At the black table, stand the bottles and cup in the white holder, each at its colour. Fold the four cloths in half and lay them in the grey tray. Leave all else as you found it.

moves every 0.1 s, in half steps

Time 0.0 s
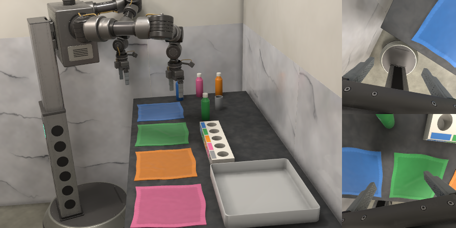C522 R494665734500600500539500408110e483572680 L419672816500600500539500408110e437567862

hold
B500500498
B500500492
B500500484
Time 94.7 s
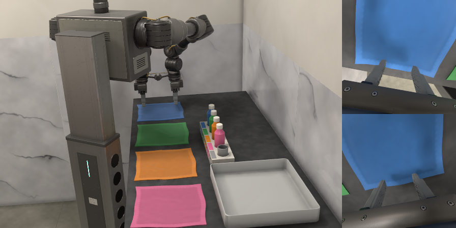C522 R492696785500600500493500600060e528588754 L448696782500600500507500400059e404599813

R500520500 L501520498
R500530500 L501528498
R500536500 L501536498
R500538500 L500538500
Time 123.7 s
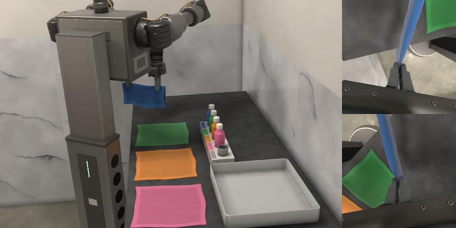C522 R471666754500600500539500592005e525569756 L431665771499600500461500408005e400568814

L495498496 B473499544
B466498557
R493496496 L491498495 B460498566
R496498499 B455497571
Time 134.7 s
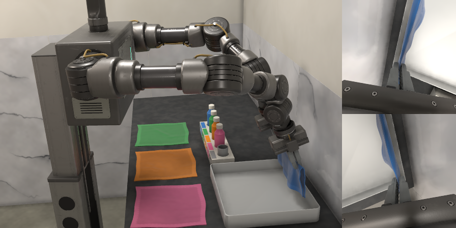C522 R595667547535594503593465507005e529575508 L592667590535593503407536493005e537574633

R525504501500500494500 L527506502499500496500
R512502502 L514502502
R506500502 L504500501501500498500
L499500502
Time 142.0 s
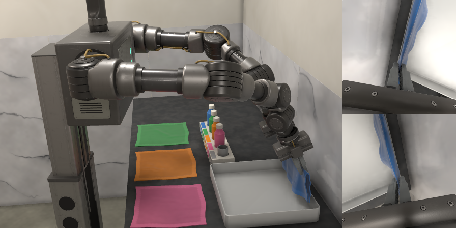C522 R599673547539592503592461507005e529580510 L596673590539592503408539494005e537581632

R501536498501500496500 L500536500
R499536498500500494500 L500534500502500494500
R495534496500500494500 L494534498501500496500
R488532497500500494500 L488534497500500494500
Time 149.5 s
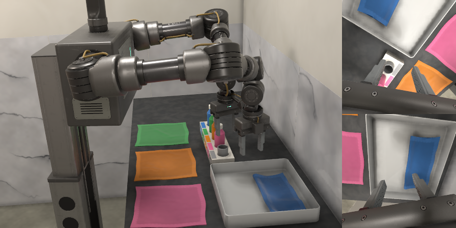C522 R560662568500600501592499539061e530568519 L542663608501600500408501460061e539569663

B500500525
L499500504 B500500534
R499500504 L499500504 B500500543
L499500504 B500500550
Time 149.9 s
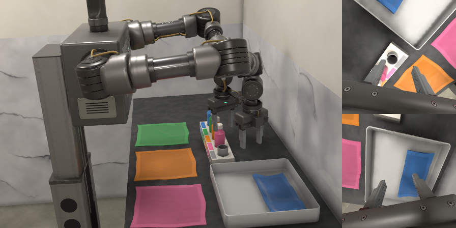C522 R562663583500600501587499549061e537568529 L540663621501600500413501451061e532569673

B500500556
R499500502 B500500562
B500500569
R499498502 B500500574
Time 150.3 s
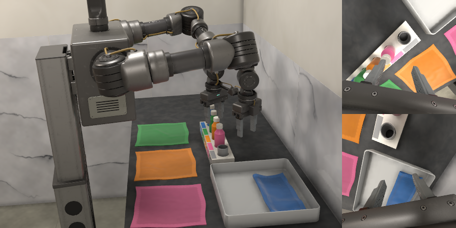C522 R561663609500600501577499564061e546569551 L533663642500600500424501435061e515569692

B500500577
R499498502 L498498501 B500500581
L498498501 B500500583
B500500585
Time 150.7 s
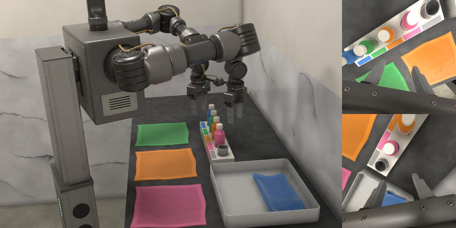C522 R555662637500600501562499579061e552568581 L520663664500600500438501421061e490569710

R498500499 B500500587
B500500585
B500500585
B500500584
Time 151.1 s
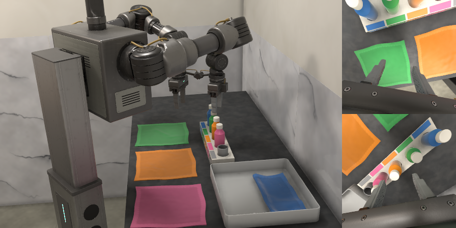C522 R537663672499600501537499593061e551569613 L496663689500600500463501407061e458569724

B500500579
B500500575
B500500571
B500500566
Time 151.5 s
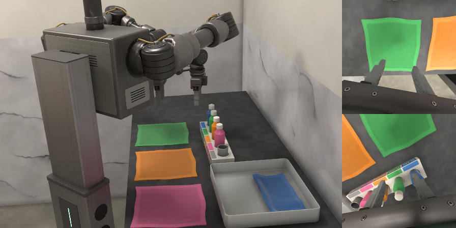C522 R517663695499600501517499599061e544569641 L474663702500600501484501401061e428569728

B500500559
R502500499 B500500552
L502500499 B500500544
R503500497 B500500537
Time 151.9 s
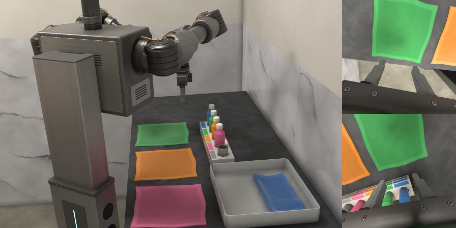C522 R501663708499600501502499600061e535569659 L457663708500600501498501400061e407569727

B500500529
B500500520
R502498499 B500500511
L502500499
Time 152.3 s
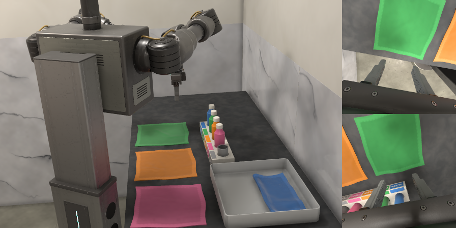C522 R495662711499600501497499600061e530569666 L451663710500600501503501400061e399569726

hold
hold
hold
hold
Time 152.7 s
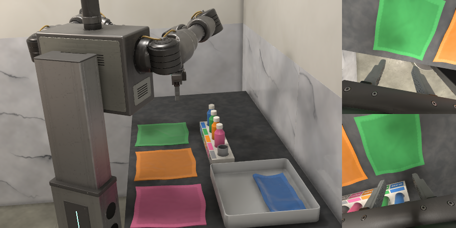C522 R496662711499600501497499600061e530568666 L452663709500600501503501400061e399569726

R500514500 L500514500
R501532498 L501532498
R503556497 L502554499
R505570497500502500500 L504570499500502500500
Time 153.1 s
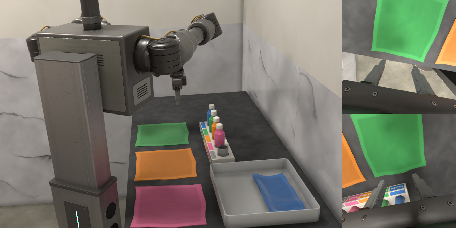C522 R496670711499600500497500600061e530572667 L452670709500600500503500400061e400573726

R506586495 L504584499
R506592495501502498500 L505592497500502500500
R504588495 L505588497e513562491
R504580495 L503580497500502500500e511552491
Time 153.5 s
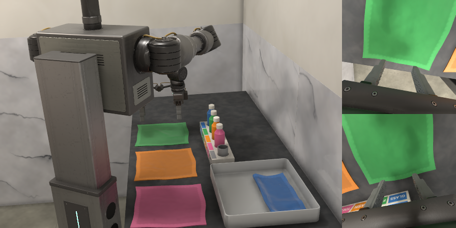C522 R497688710500600500498500600061e529585667 L453688709500600500502500400061e403586725

R503562497 L502560499e509538492
R501546496500502500500 L502544499
R501524498 L500524500
hold
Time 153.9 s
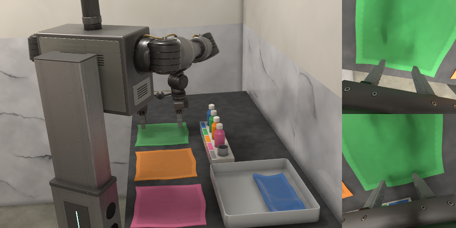C522 R497696709500600500499500600061e527592667 L453696709500600500501500400061e405593723

hold
hold
hold
R500506500 L501508498
R500516500500498500500 L502516499
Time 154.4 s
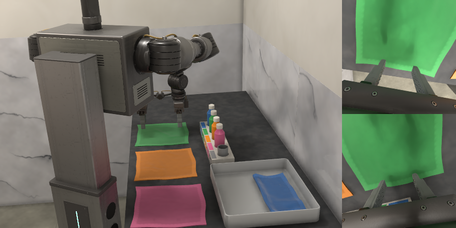C522 R497696709500600500499500600061e527593667 L453696709500600500501500400061e405593723

R500528500 L502526499
R502534501 L502532499
R502536499 L501538496
R502536499 L501538496
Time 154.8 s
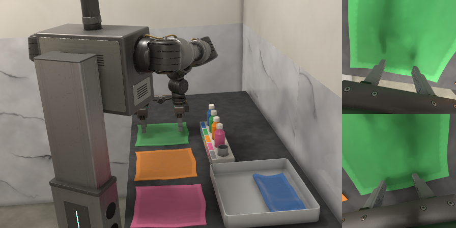C522 R498702709500600500498500600061e525597667 L454702708500600500501500400061e406598722

R500530500500498500500 L501530498501500498500
R500522500 L501522498
hold
L500504500
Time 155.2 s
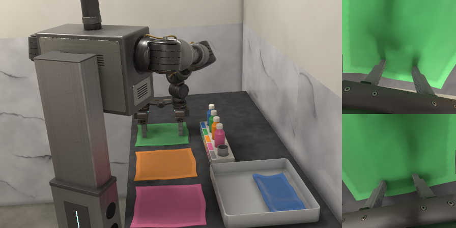C522 R498707709500600500498500600061e523601667 L454707708500600500501500400061e406602721

hold
R500500500 L500500500
hold
R500502500
R500502500 L500502500
